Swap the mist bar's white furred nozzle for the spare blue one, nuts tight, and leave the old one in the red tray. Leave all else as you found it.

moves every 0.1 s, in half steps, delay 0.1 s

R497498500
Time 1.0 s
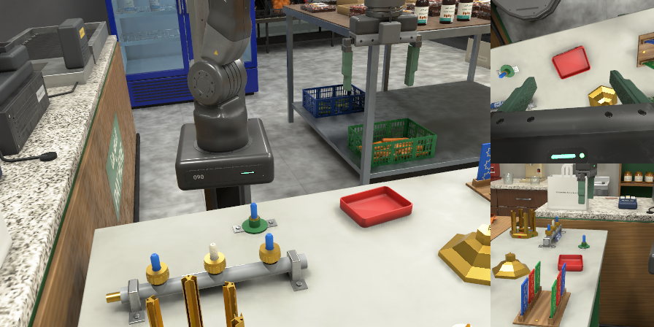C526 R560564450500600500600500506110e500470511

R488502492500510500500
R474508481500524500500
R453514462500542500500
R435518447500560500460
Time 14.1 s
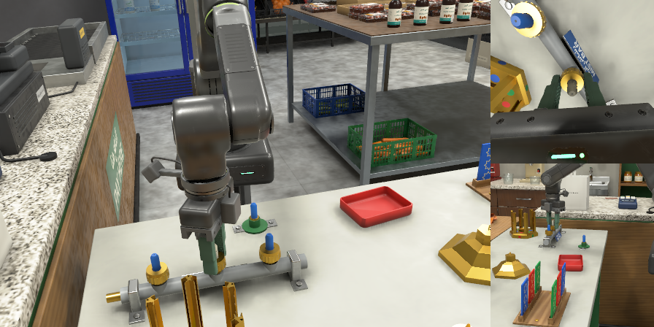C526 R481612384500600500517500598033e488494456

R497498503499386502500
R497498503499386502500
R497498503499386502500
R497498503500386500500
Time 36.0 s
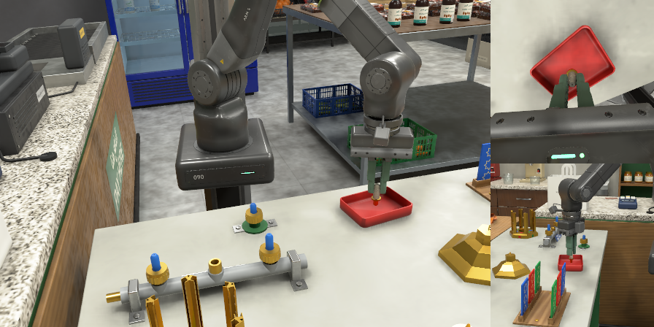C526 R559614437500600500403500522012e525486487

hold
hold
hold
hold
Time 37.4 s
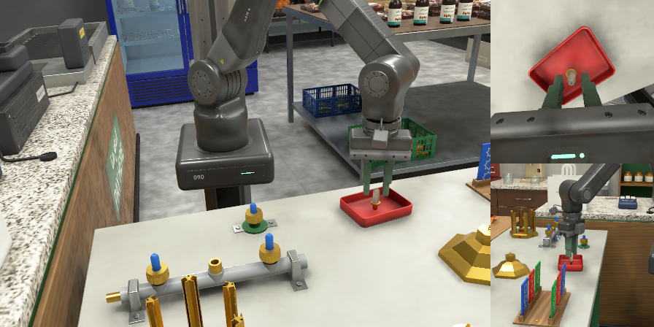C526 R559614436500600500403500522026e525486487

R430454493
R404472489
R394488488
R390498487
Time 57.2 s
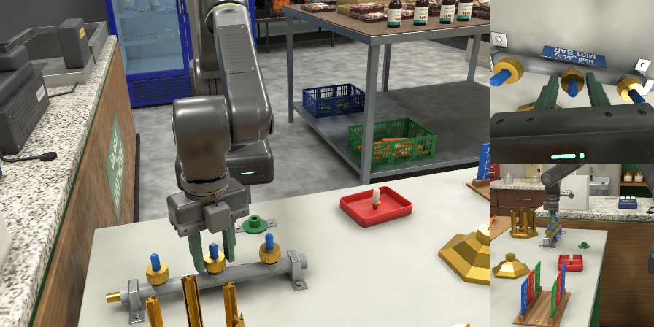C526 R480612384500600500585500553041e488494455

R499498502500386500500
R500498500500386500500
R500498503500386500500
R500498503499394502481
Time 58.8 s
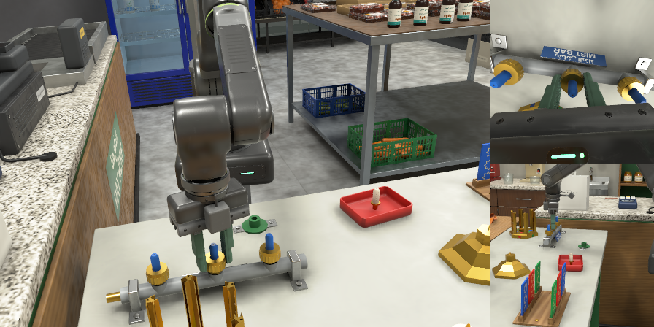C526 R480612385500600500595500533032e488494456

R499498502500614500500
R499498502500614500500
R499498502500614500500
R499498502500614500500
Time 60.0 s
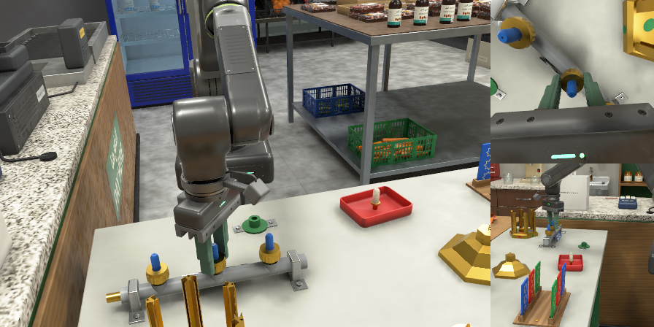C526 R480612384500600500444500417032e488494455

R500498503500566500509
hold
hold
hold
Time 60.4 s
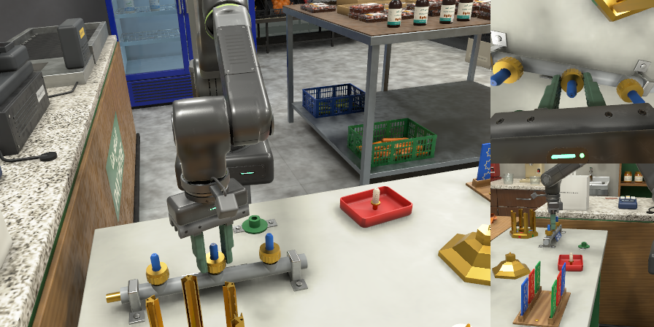C526 R480612384500600500411500455032e488494455

R499500502
R499500502
hold
hold
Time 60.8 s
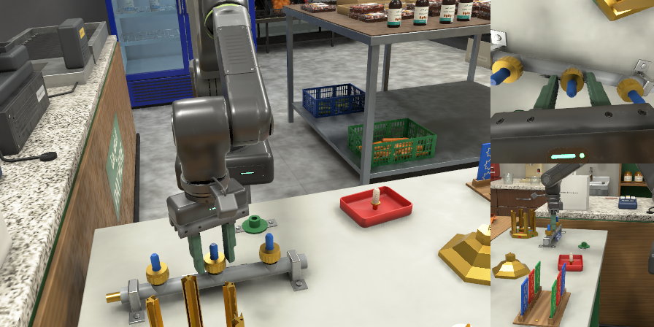C526 R480612385500600500411500454041e488494455

R500498503500454500500
R500498503500410500500
R500498500500392500500
R500498500500390500500
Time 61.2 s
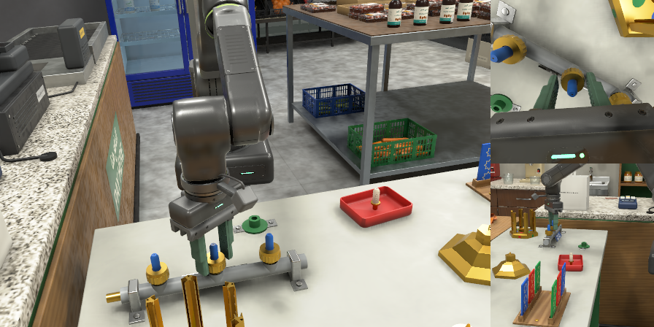C526 R480612385500600500437500422041e488494455

R499500502500390500500
R500498503498390499500
R500498503498390499500
R499498502500390500500
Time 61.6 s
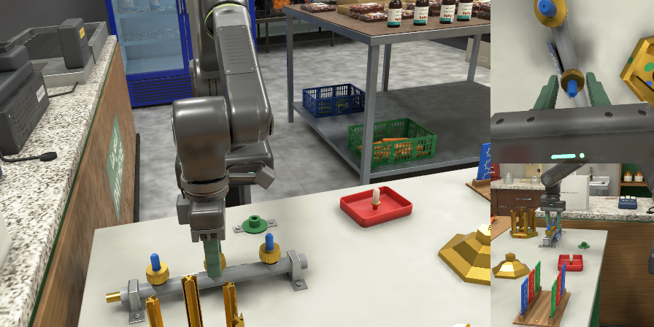C526 R480612385500600500503500400041e488494455

R499500502500390500500
R500500500500390500500
R500498503500390500500
R500498503500390500500
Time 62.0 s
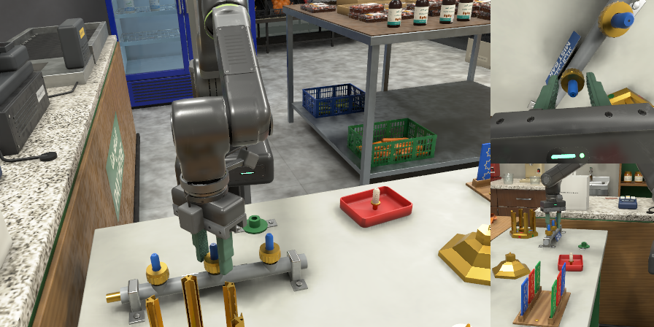C526 R480612384500600500580500441041e487494455

R500498503499390502500
R499498502499390502500
R502498501500390500500
R500498500500392500500
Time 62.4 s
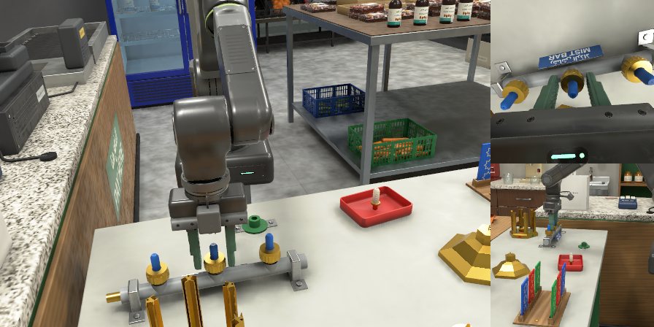C526 R480612385500600500599500517041e488494456

R499500502500392500500
R499498502500390500500
R500498503500390500500
R500498503500390500500
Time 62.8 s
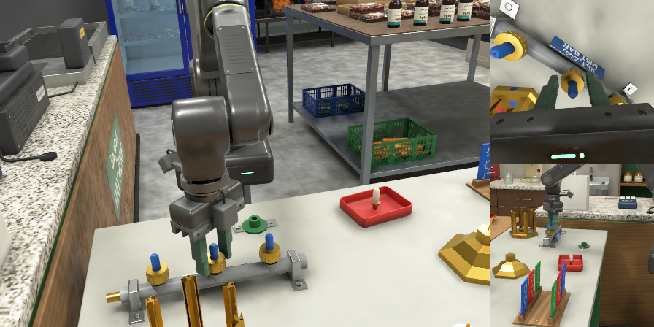C526 R480612385500600500564500576041e488494455

R500500503499390502500
R500498500499390502500
R500498500500390500500
R499498502500390500500
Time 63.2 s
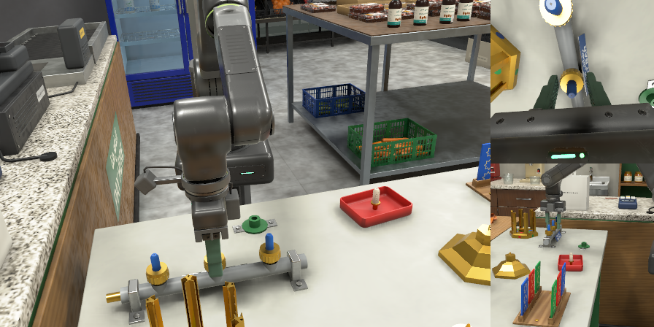C526 R480612385500600500489500599041e488494456

R500500503500390500500
R500498503500390500500
R502498501500390500500
R499498502500398500481
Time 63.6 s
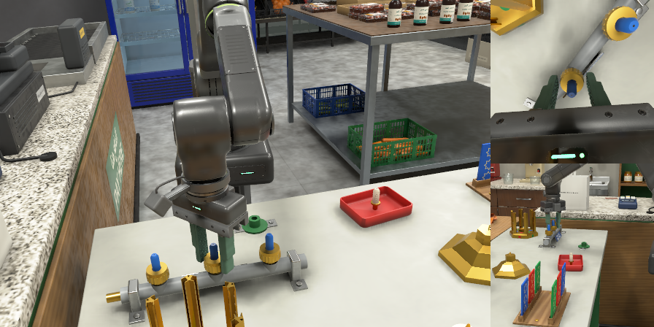C526 R480612385500600500421500561041e488494455

R499498502500438500500
R499500502500486500500
R500500503498542499500
R500498503498584499500
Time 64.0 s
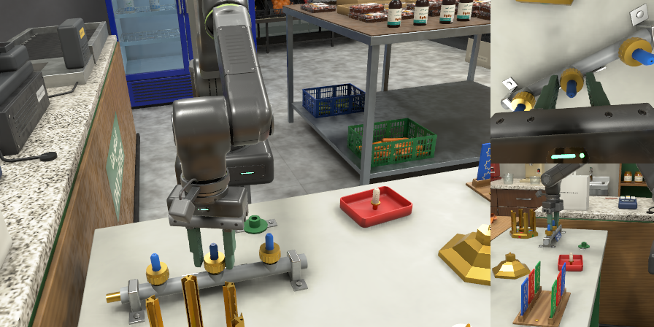C526 R480612384500600500403500523033e488494455

R500498503500606500500
R500498503500612500500
R500498503500612500500
R500498503500612500500
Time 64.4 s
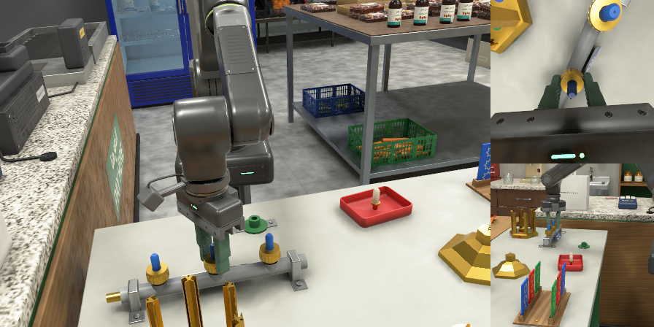C526 R480612384500600500446500584033e488494456

R500498503500612500500
R500498503500612500500
R500498503500612500500
R500498503500612500500
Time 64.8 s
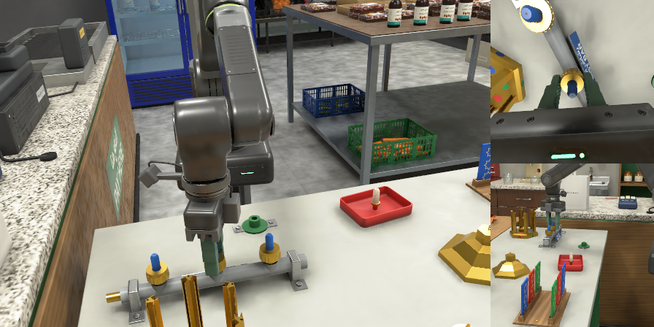C526 R480613384500600500514500599033e488494455

R500498503500612500500
R500498503498612499500
R500498503498614499500
R500498503500614500500
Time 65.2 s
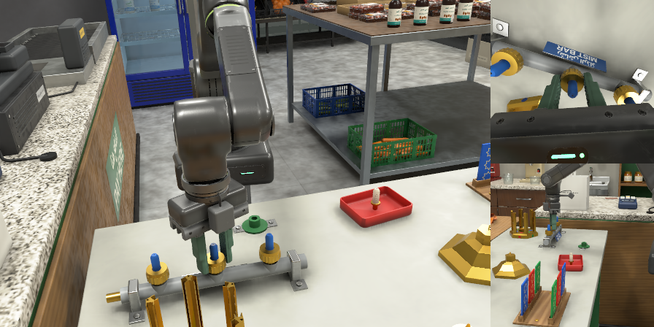C526 R480613384500600500588500548033e488494455

R500498503500612500500
R500498503500612500500
R500498503501612498500
R500498503501612498500
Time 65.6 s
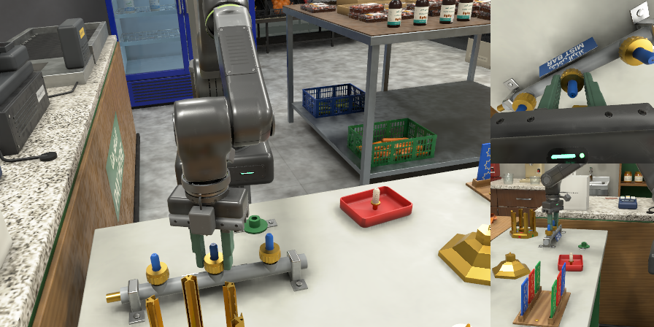C526 R480613384499600500598500478033e488494455

R500498503500612500500
R500498503500612500500
R500498503500612500500
R500498503500610500500
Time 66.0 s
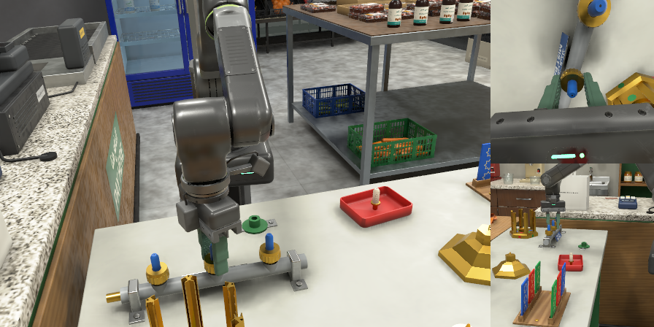C526 R480613384500600501551501414033e488495455

R500498503500602500500
R499498502500590500500
R497498503500576500500
R497498503500560500500
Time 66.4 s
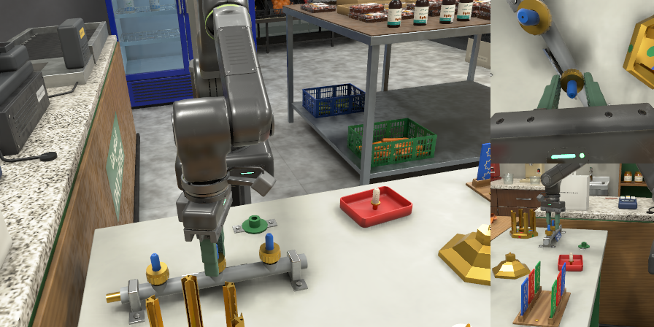C526 R480613384500600500481500402034e488494455

R500498503500536500500
hold
hold
hold
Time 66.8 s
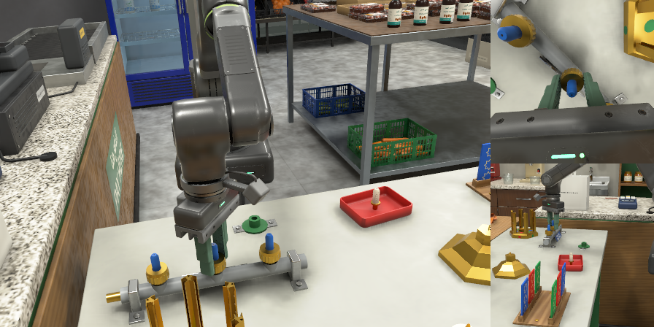C526 R480613385500600500454500411032e488494455

R500498503500528500500
R500498503500552500500
R500498503500544500500
hold
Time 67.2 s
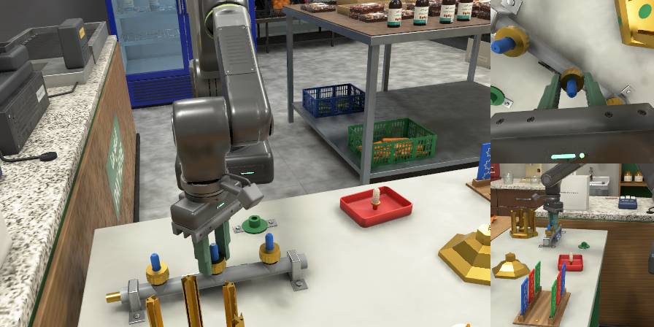C526 R480613385500600500437500423034e488494455

hold
hold
R500498503500502500517
hold
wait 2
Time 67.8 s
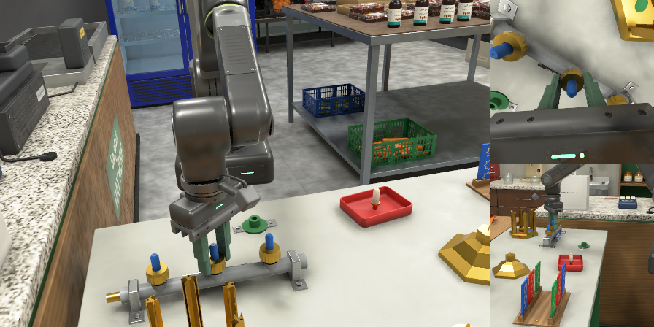C526 R480613385500600500434500425037e488494455

hold
hold
R500490500
R500472500
R499448502
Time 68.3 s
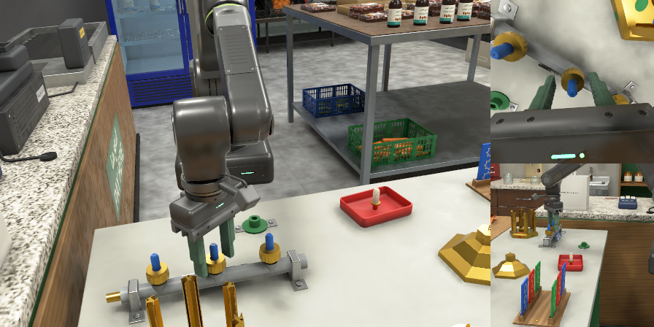C526 R480612385500600500433500425050e488494456

R500430503
R500416503
R500412503
R499422502
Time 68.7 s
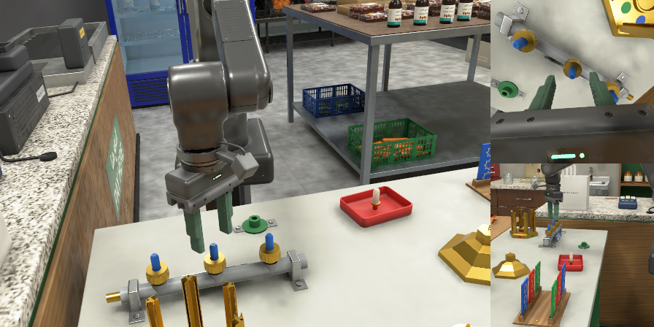C526 R480601385500600500433500425050e487489462

R500440500
R500462500
hold
R500496503
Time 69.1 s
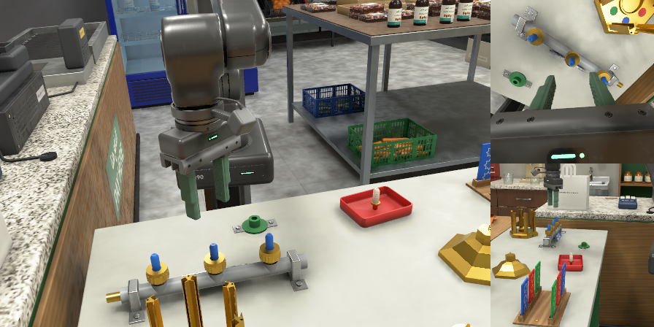C526 R480585384500600500433500425050e486485467

hold
hold
hold
hold
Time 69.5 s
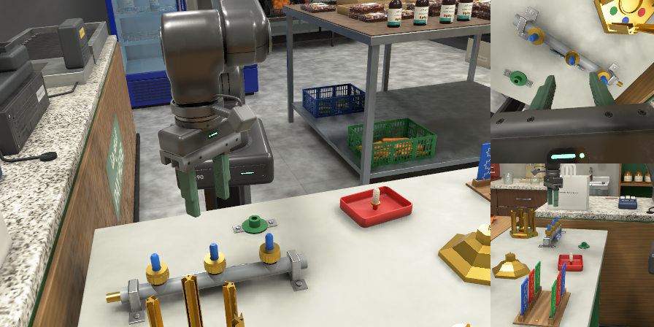C526 R480585385500600500433500425050e486485467

hold
hold
hold
hold
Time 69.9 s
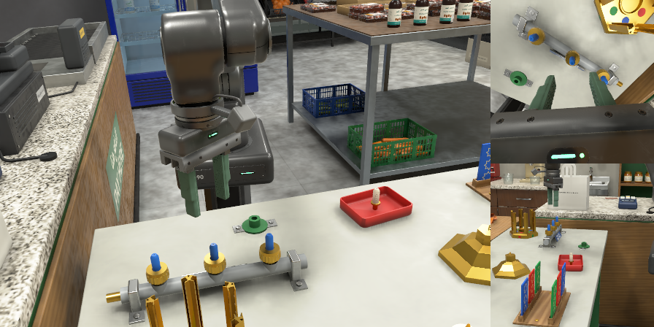C526 R480585385500600500433500425050e486485467

done
